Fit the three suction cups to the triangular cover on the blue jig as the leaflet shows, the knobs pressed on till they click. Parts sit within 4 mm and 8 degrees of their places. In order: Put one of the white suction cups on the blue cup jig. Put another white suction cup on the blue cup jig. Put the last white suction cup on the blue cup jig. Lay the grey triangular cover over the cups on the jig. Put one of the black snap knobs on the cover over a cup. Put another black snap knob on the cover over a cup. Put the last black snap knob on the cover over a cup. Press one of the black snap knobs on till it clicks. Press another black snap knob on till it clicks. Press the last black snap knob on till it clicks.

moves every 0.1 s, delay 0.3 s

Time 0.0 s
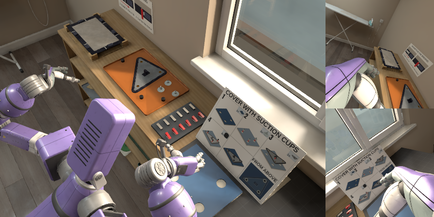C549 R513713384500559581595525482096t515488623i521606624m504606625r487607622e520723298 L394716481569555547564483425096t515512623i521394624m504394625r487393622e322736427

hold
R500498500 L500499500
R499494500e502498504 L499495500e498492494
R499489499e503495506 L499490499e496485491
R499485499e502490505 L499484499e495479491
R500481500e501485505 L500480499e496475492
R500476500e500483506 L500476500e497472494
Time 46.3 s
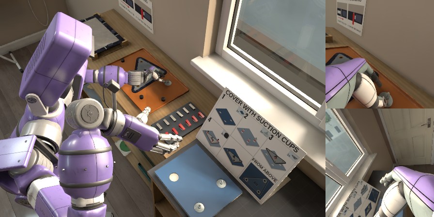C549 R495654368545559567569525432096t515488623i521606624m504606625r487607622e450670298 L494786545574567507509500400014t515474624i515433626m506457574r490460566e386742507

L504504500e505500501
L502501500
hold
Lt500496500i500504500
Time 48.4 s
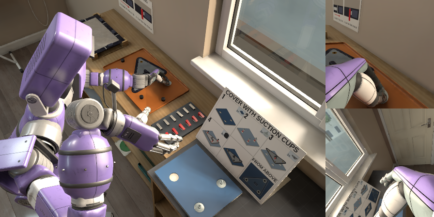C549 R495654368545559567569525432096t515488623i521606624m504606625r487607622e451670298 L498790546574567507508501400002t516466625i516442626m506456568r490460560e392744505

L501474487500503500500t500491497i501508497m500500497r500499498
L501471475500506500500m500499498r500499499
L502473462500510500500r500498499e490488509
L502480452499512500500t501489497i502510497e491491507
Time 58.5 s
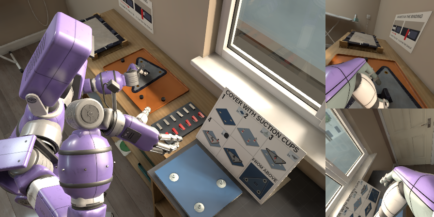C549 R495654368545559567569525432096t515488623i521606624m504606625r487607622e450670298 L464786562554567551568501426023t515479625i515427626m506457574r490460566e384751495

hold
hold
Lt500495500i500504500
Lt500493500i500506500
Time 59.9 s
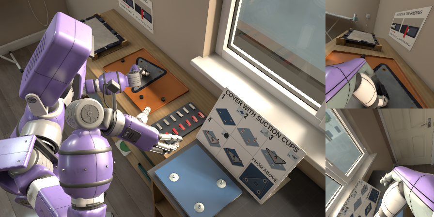C549 R495654368545559567569525432096t515488623i521606624m504606625r487607622e450670298 L467789563554567551568501426012t515472625i515435626m506457573r490460565e388752495

L500490500e497496505
L500480497500501500500e494494507
L501471488500504500500e490494506
L502468476500507500500e486495502
L503470462500510500500e482497499
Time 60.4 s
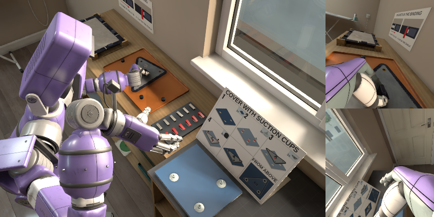C549 R495654368545559567569525432096t515488623i521606624m504606625r487607622e450670298 L467786563554567551568501426012t515472625i515434626m506457571r490460563e387751496

L504478451500512500500e482499495
L505488445500514500500e483501492
L507495444500515500500e485501491
L508499443500515500500e488502491
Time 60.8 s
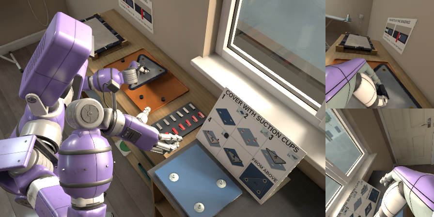C549 R495654368545559567569525432096t515488623i521606624m504606625r487607622e450670298 L468774551560567544559501419011t515472625i515435626m506457571r490460563e382749497

L509500444500515500500e492503492
L510500443499515500500e495504493
L511500443499515500500e498504493
L512500444500515499500e502505493
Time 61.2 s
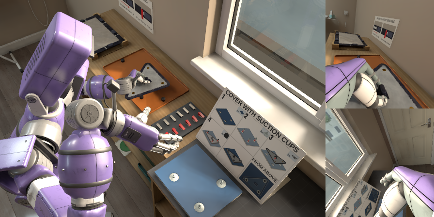C549 R495654368545559567569525432096t515488623i521606624m504606625r487607622e450670298 L471772527567567531541501409011t515472625i515435626m506457571r490460563e376750494

L513501445500516499500e505507492
L515501444499516500500e509509491
L516499445499516500500e513509490
L516499446500515500500e515509490
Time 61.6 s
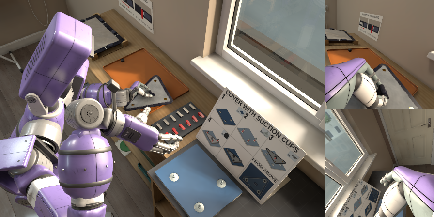C549 R495654368545559567569525432096t515488623i521606624m504606625r487607622e450670298 L476772503573567516521501402011t515472625i515435626m506457571r490460563e375751490

L517501446500515500500e517510488
L518500446500515500500e519511487
L519501446499516500500e521511486
L520500448499516500500e522510485
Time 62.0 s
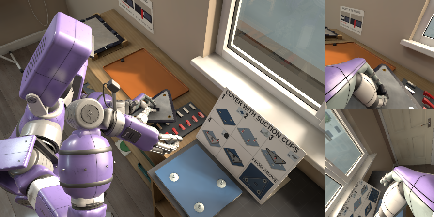C549 R495654368545559567569525432096t515488623i521606624m504606625r487607622e451670298 L483772479574567500499501400011t515472625i515435626m506457571r490460563e380756486

L522500448499516500500e524509484
L523500448500515500500e526508483
L524500447500516500500e529507482
L525499447500516500500e529505482
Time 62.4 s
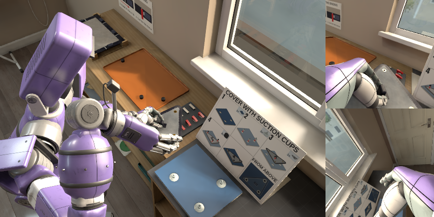C549 R495654368545559567569525432096t515488623i521606624m504606625r487607622e451670298 L492772456572567483477500403011t515472625i515435626m506457571r490460563e389760480

L525500449499515500500e530503482
L526500450499515500500e531502482
L527500450500515500500e532500481
L528500450500515500500e533498481
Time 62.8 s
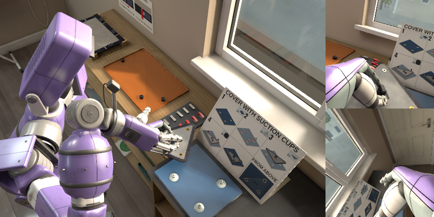C549 R495654368545559567569525432096t515488623i521606624m504606625r487607622e451670298 L502772433566567468456501410011t515472625i515435626m506457571r490460563e401763472

L529500450499515500500e539493487
L530502452499515500500e542489491
L530502454499514500500e539488487
L528505458499513500500e532489483
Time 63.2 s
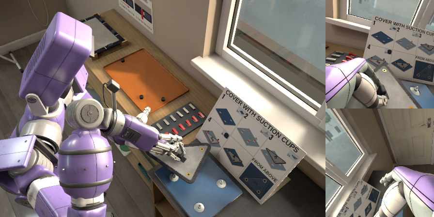C549 R495654368545559567569525432096t515488623i521606624m504606625r487607622e450670298 L514772412558567454438501422011t515472625i515435626m506457571r490460563e415763464

L524508465500511500500e524490484
L517510477500508500500
L511510486499505500500
L504507495
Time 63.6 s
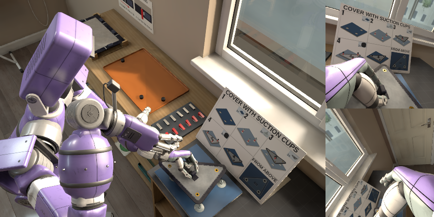C549 R495654368545559567569525432096t515488623i521606624m504606625r487607622e451670299 L525774393548567444424501436011t515472625i515435626m506457571r490460563e431759458

L501502499
hold
hold
L500501501
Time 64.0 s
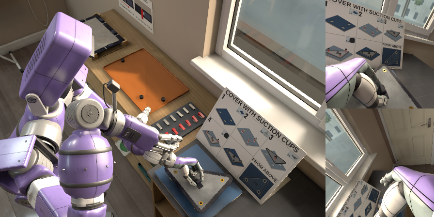C549 R495654368545559567569525432096t515488623i521606624m504606625r487607622e450670298 L529777387545567440420500440011t515472625i515435626m506457571r490460563e435757454

L500502501
L499505500501499500500
L499506500t501496499i500503499r500499499
L499506500
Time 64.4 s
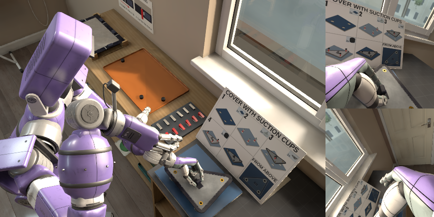C549 R495654368545559567569525432096t515488623i521606624m504606625r487607622e450670298 L529777387545567440420500440011t515472625i515435626m506457571r490460563e435757454

L500505500t500497499
L500504500t500499500i500501500r500501500
Lt500501500i500499500r500501501
Lt500502500i500498500
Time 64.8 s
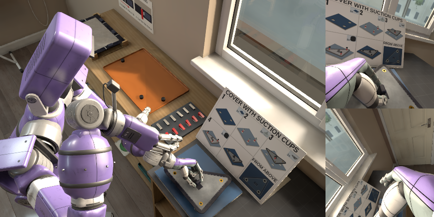C549 R495654368545559567569525432096t515488623i521606624m504606625r487607622e450670298 L529779387545567441420501440010t515471624i515435625m506457571r490459562e434757454

Lt500503500i500498500
Li500498500
Li500498500m500500501
Li500499500m500500502r500500501
hold
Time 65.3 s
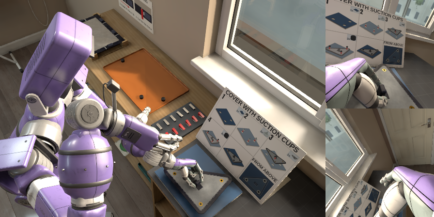C549 R495654368545559567569525432096t515488623i521606624m504606625r487607622e450670298 L529780387545567441420501440014t515474624i515433625m506457571r490460563e434758453

Lr500500501
Lm500500501r500500501
L500499500m500500501r500500502
L499491502m500500502
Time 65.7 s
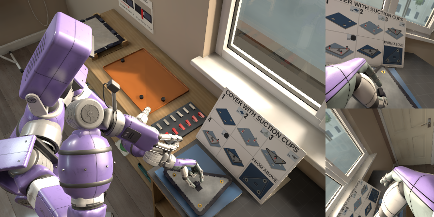C549 R495654368545559567569525432096t515488623i521606624m504606625r487607622e450670298 L529780387545567441420501440015t515475624i515432626m506457572r490460564e434758453

L498484505500499500500t500503500i499497500
L494482518500496500500t500504500
L489485532500494501500e490504521
L484489544500492501500i500498500e484505529
L481493550500490500500i500499500e479505532
